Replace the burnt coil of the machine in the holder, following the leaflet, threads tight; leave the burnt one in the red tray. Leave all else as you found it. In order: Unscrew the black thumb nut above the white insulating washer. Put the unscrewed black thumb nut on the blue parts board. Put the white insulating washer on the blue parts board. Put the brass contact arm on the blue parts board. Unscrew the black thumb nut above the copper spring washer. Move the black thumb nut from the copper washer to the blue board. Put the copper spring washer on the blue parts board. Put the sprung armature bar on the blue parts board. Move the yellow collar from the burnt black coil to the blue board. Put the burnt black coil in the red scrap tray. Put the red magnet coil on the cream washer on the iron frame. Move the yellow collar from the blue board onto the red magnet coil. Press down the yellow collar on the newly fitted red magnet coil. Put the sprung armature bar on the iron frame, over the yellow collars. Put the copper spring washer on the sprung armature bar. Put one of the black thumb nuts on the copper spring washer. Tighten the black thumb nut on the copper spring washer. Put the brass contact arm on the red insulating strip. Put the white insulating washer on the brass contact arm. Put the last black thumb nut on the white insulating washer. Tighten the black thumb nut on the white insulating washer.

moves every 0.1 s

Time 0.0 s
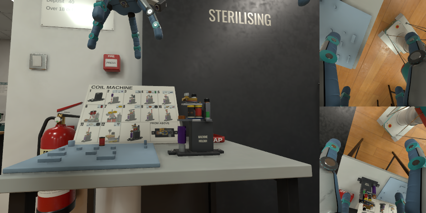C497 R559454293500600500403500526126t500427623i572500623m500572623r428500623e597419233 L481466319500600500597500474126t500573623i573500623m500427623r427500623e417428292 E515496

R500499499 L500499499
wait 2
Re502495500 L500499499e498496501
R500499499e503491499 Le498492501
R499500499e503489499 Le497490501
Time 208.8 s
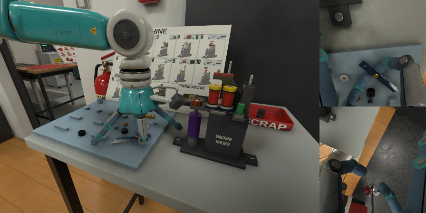C525 R587497278500600500575500434030t500479611i594500611m500522611r407500611e626440217 L488554318500600500529499404013t500513611i596500608m500486612r404500608e417492318 E522524

Lt500499499m500501499
Lt500497498i499500501m500504497r501500501
Lt500495497i495500504m500508495r504500504
Lt500494496m500510494r505500504
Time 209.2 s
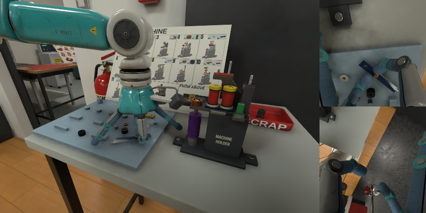C525 R587497278500600500575500434030t500479611i594500611m500522611r407500611e626440217 L488554318500600500529499404007t500510610i595500609m500489610r405500609e417492318 E522524

Lt500497498i495500504m500506497r505500504
Lt500496498i495500504m500507496r505500504
Lt500496497i495500504m500508495r505500504
Lt500495496i494500504m500509494r506500504
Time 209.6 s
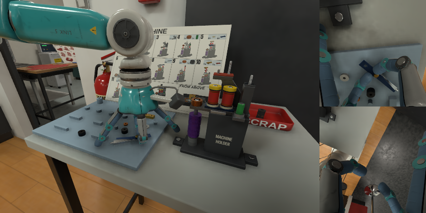C525 R587497278500600500575500434030t500479611i594500611m500522611r407500611e626440217 L488554318500600500529499404007t500510610i590500614m500490610r410500614e417492318 E522524

Lt500494496i494500504r506500504
Li494500504r506500504
L500496499i494500503
L500489500
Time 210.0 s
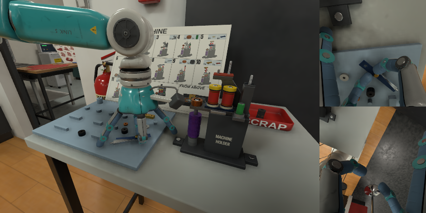C525 R587497278500600500575500434030t500479611i594500611m500522611r407500611e626440217 L488554318500600499529499404007t500510611i582500619m500489611r414500617e417491319 E522524

L500479500501502500500i496500502r504500503
L500470499501506500500i495500502
L501462499500511500500
L504454499500516500500r498500499
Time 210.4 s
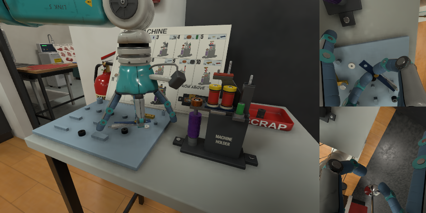C525 R587497278500600500575500434030t500479611i594500611m500522611r407500611e626440217 L489542318500600500520500402007t500510611i576500621m500489611r418500619e417485319 E522524

L508449498500521500500
L514444496500525500500
L522444494500527500500
L531448492500526500500
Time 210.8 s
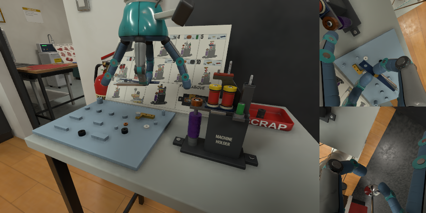C525 R587497278501600500575500434030t500479611i594500611m500522611r407500611e626440217 L495519316500600500484500401007t500510611i575500622m500489611r416500618e424473321 E522524

L541458490500522501500
L549471488500514501500
L553485487500507500500
L551498487
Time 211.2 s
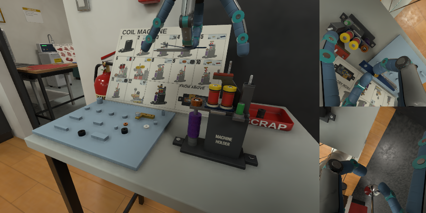C525 R587497278501600500575500434030t500479611i594500611m500522611r407500611e626440217 L512506313499600500462499407007t500510611i575500622m500489611r416500618e446466320 E522524

L544507489
L535513491
L524516493
L513516496
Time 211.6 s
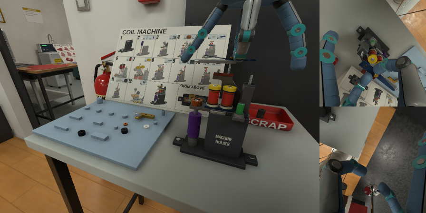C525 R587497278501600500575500434030t500479611i594500611m500522611r407500611e626440217 L531511308499600500461499408007t500510611i575500622m500489611r416500618e461468316 E522524

L504512498
L500505499
hold
hold
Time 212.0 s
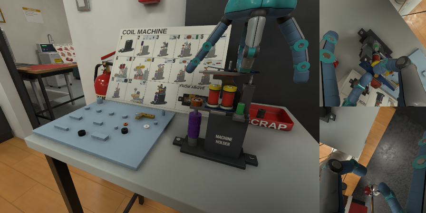C525 R587497278500600500575500434030t500479611i594500611m500522611r407500611e626440217 L533515308500600500461500408007t500510611i575500622m500489611r416500618e462470316 E522524

L500499500
L500500500500500502500
L501501500499500504500
L501502499
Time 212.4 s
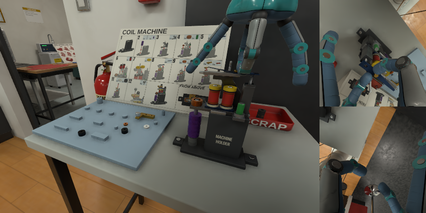C525 R587497278500600500575500434030t500479611i594500611m500522611r407500611e626440217 L533516308496600499461497408007t500510611i575500622m500489611r416500618e464470315 E522524

L500503499
L499504499
L499504499
L499504499
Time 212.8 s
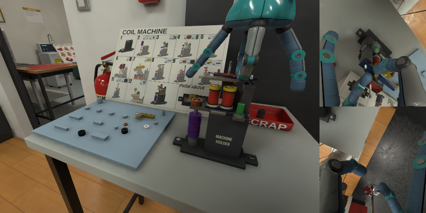C525 R587497278500600500575500434030t500479611i594500611m500522611r407500611e626440217 L533518308496600499461497408007t500510611i575500622m500489611r416500618e464471315 E522524

L499504499
L499504499
L500504499
L500504499
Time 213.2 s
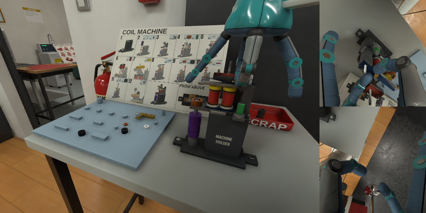C525 R587497278500600500575500434030t500479611i594500611m500522611r407500611e626440217 L533520308496600499461497408007t500510611i575500622m500489611r416500618e464473315 E522524

L500502499
L500498499
hold
hold
hold
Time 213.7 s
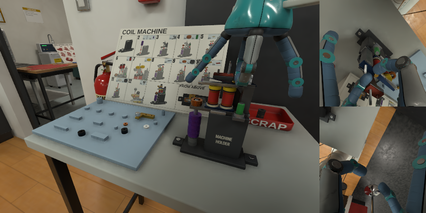C525 R587497278500600500575500434030t500479611i594500611m500522611r407500611e626440217 L533520308496600499461497408007t500510611i575500622m500489611r416500618e464473315 E522524

hold
hold
Lt500497498m500505497
Lt500500499m500501500r499500500
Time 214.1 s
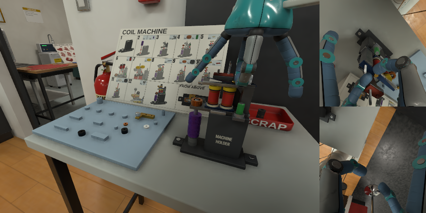C525 R587497278500600500575500434030t500479611i594500611m500522611r407500611e626440217 L533520308496600499461497408007t500510611i575500622m500489611r416500618e464473315 E522524

Lt500502500m500498500
L499499500t500503500m500497500
Lt500505500i501500499m500495500
Lt500505500i510500495m500495500r494500496
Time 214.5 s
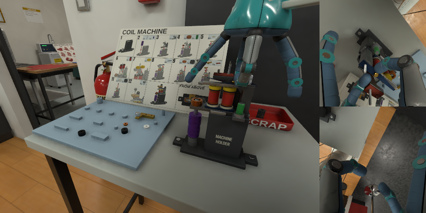C525 R587497278500600500575500434030t500479611i594500611m500522611r407500611e626440217 L533520308496600499461497408014t500514611i576500621m500486611r416500618e464473315 E522524

Li512500494r491500493
Li515500491r492500494
Li510500493r493500494
Li509500493
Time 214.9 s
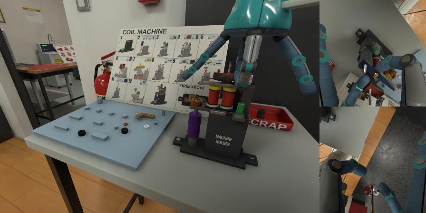C525 R587497278500600500575500434030t500479611i594500611m500522611r407500611e626440217 L533520308496600499461497408019t500516611i591500613m500484611r408500612e464473315 E522524

L500493499t500500501r494500495
L500482499i504500497r497500497
L496472501501497500500r497500497
L488467504501491500500i501500499
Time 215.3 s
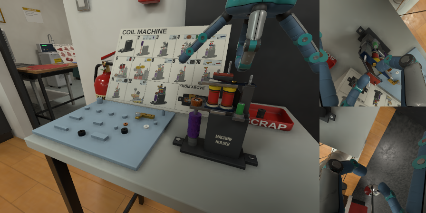C525 R587497278500600500575500434030t500479611i594500611m500522611r407500611e626440217 L532512309496600500465498406019t500516611i596500609m500483611r405500609e463469315 E522524

L477468509501483500500
L463474516501476500500e464476508
L453482521501470500500e451479509
L448492523501466500500e447491508
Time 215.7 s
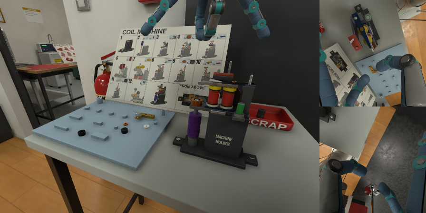C525 R587497278500600500575500434030t500479611i594500611m500522611r407500611e626440217 L515502317497600500504500400019t500516611i596500608m500483611r404500608e448460318 E522524

L447502523500462500500
L448511523500459500500
L450519522501458500500
L453527520501458500500
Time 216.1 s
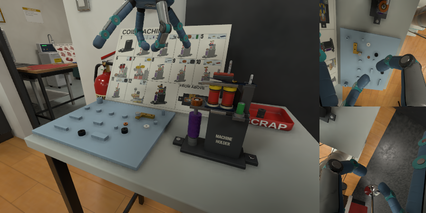C525 R587497278500600500575500434030t500479611i594500611m500522611r407500611e626440217 L492509326499600499561500421019t500516611i596500608m500483611r404500608e425462320 E522524

L459536517501459500500
L466543514501460500500
L474546511500465500500
L481548508500470499500
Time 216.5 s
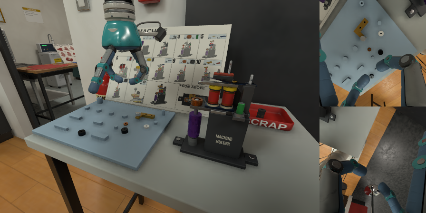C525 R587497278500600500575500434030t500479611i594500611m500522611r407500611e626440217 L479529332499600499594500466019t500516611i596500608m500483611r404500608e410469318 E522524

L488545504500475499500
L493539502500481500500
L497531500501488500500
L499523499501494500500
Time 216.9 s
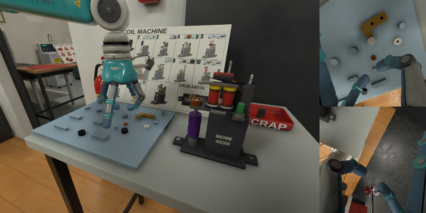C525 R587497278500600500575500434030t500479611i594500611m500522611r407500611e626440217 L476545334500600500600500490019t500516611i596500608m500483611r404500608e407478317 E522524

L500515499500497500500
L500506500
L500500499
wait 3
L500499498
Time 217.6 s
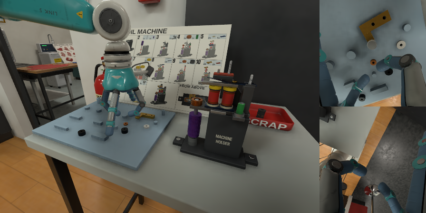C525 R587497278500600500575500434030t500479611i594500611m500522611r407500611e626440217 L476548334500600500600500492019t500516611i596500608m500483611r404500608e408480317 E522524

L500501498
L500503498
L500504499
L500504499
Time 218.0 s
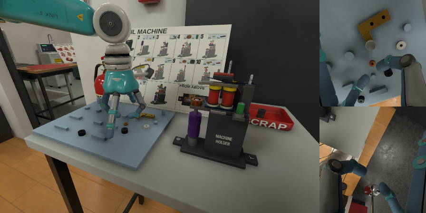C525 R587497278500600500575500434030t500479611i594500611m500522611r407500611e626440217 L476550333500600500600500492019t500516611i596500608m500483611r404500608e408481317 E522524

L500504499
L500504499
L500504499
L500504499
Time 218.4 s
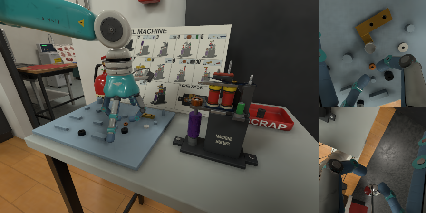C525 R587497278500600500575500434030t500479611i594500611m500522611r407500611e626440217 L476552333500600500600500492019t500516611i596500608m500483611r404500608e408483317 E522524

L500504500
L499504500
L499504499
L500504499
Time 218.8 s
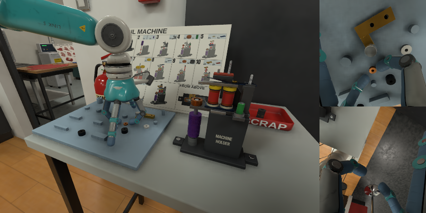C525 R587497278500600500575500434030t500479611i594500611m500522611r407500611e626440217 L476554333500600500600500492019t500516611i596500608m500483611r404500608e408484317 E522524

L500503499
L500503499
L500498499m500500501
L499498499t500501501
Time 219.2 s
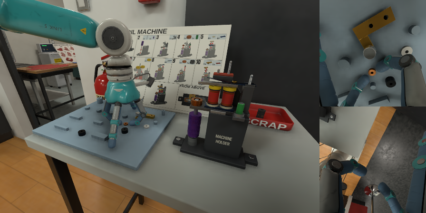C525 R587497278500600500575500434030t500479611i594500611m500522611r407500611e626440217 L476555333500600500600500492019t500516611i596500608m500483610r404500608e409484317 E522524

hold
Lt500501500
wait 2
Lt500495500m500505500
hold
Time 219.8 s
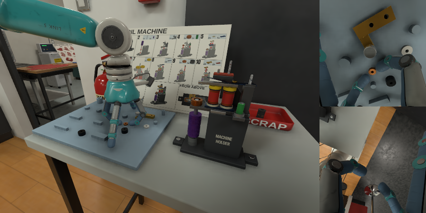C525 R587497278500600500575500434030t500479611i594500611m500522611r407500611e626440217 L476555333500600500600500492016t500515611i596500608m500485611r404500608e409484317 E522524

Lt500495500
Lt500495500m500505500
Lt500499499m500503499r501500501
Lt500497498i497500502m500506497r503500503
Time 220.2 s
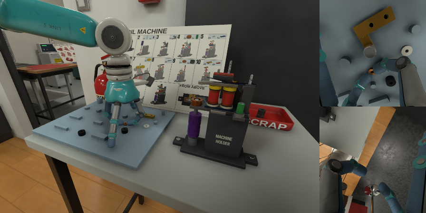C525 R587497278500600500575500434030t500479611i594500611m500522611r407500611e626440217 L476555333500600500600500492008t500511611i596500608m500489611r404500608e409484317 E522524

Li496500503r504500504
Lt500497498r505500504
Li498500502
Li498500502
Li497500502r504500503
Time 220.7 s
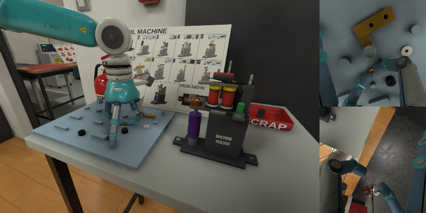C525 R587497278500600500575500434030t500479611i594500611m500522611r407500611e626440217 L476555333500600500600500492006t500510610i593500611m500490611r409500613e409484317 E522524

L500497500i496500503r505500503
L500490500
L500481499
L502473498t500496498i497500502m500506496r502500502
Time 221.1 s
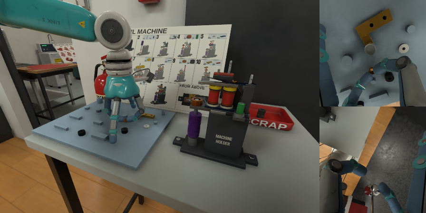C525 R587497278500600500575500434030t500479611i594500611m500522611r407500611e626440217 L476551333500600500600500492006t500510610i589500614m500490611r414500616e408482317 E522524

L506466496i496500503m500507495r502500502
L513460493t500495497i496500503m500508495r504500503
L522457490500501500500t500494496i495500503m500509494
L531457486500502500500i494500503m500510494r504500502
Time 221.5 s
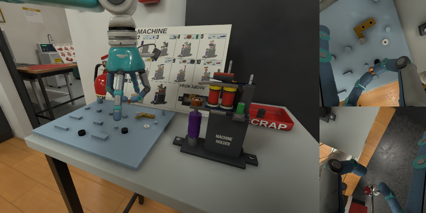C525 R587497278501600500575500434030t500479611i594500611m500522611r407500611e626440217 L482535330500600500600500492006t500510611i585500617m500490611r416500618e412475318 E522524

L538460482500507500500i494500503m500510493r504500502
L543463480500522500500
L544467479500537500500t500493495i497500502m500511492r504500502
L544473480500545500500i497500502r504500502
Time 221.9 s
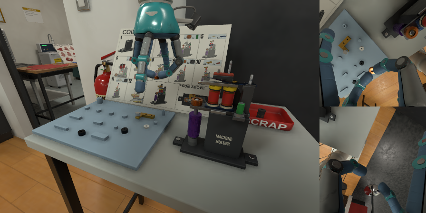C525 R587497278501600500575500434030t500479611i594500611m500522611r407500611e626440217 L500519323500600500592500461006t500510611i580500619m500490611r420500620e429469321 E522524

L542478480500548500500
L542481480500549499500i496500502r503500501
L542484480500549499500
L543488480500546499500
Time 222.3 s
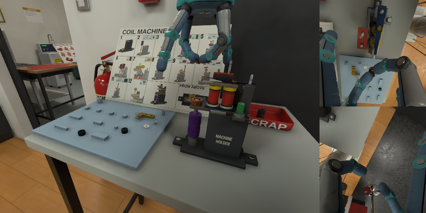C525 R587497278501600500575500434030t500479611i594500611m500522611r407500611e626440217 L519511314500600499542500409006t500510611i576500621m500490611r424500622e449466319 E522524

L541492481501540499500
L535498483501531499500
L526505487500521499500
L514511492500512499500
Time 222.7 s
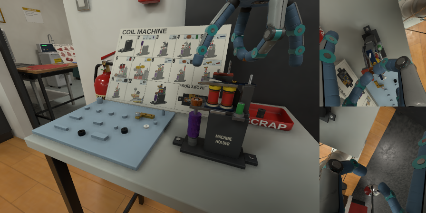C525 R587497278501600500575500434030t500479611i594500611m500522611r407500611e626440217 L535511308500600500495500400006t500510611i575500622m500490611r425500622e464466315 E522524

L505512497500505500500
L500507499500502500500
hold
hold
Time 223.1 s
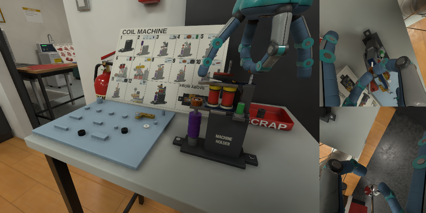C525 R587497278500600500575500434030t500479611i594500611m500522611r407500611e626440217 L536514307500600500490500400006t500510611i575500622m500490611r425500622e465468314 E522524

hold
L500499499
L500500500
L500501500
L499503499
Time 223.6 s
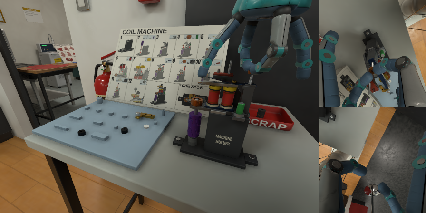C525 R587497278500600500575500434030t500479611i594500611m500522611r407500611e626440217 L536515307500600500490500400006t500510611i575500622m500490611r425500622e465468314 E522524

L499504499
L500504499
L500504499
L500504499
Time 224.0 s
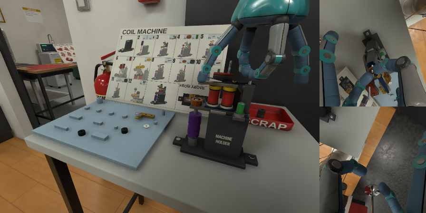C525 R587497278500600500575500434030t500479611i594500611m500522611r407500611e626440217 L536517307500600500490500400006t500510611i575500622m500490611r425500622e465470314 E522524

L499503499
L499503499
L499504499
L500504499
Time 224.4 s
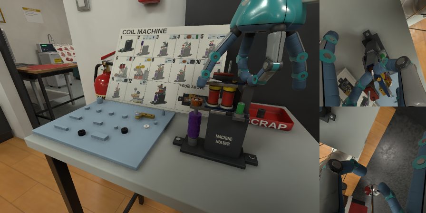C525 R587497278500600500575500434030t500479611i594500611m500522611r407500611e626440217 L536519307500600500490500400006t500510611i575500622m500490611r425500622e465471315 E522524

L500499499
hold
hold
hold
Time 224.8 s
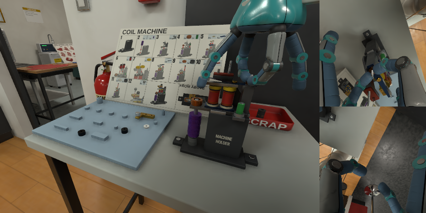C525 R587497278500600500575500434030t500479611i594500611m500522611r407500611e626440217 L536519307500600500490500400006t500510611i575500622m500490611r425500622e465471314 E522524

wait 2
Lt500494496m500510493
Lt500497498m500505497
Lt500501500m500499500
Lt500502500m500498500
Lt500504500m500496500
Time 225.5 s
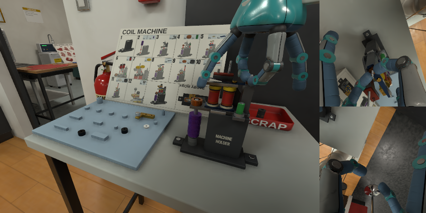C525 R587497278500600500575500434030t500479611i594500611m500522611r407500611e626440217 L536519307500600500490500400008t500511611i575500622m500490611r425500622e465471314 E522524

Lt500505500m500495500
Lt500505500i508500496m500494500r492500496
Li512500494r488500494
Li512500493r485500491
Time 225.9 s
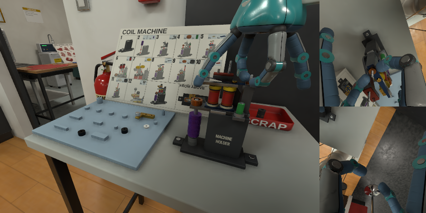C525 R587497278500600500575500434030t500479611i594500611m500522611r407500611e626440217 L536519307500600500490500400019t500516611i584500618m500484611r416500618e465471314 E522524

Li511500493r487500491
Li509500493r490500493
Li508500494
L499498500r497500497
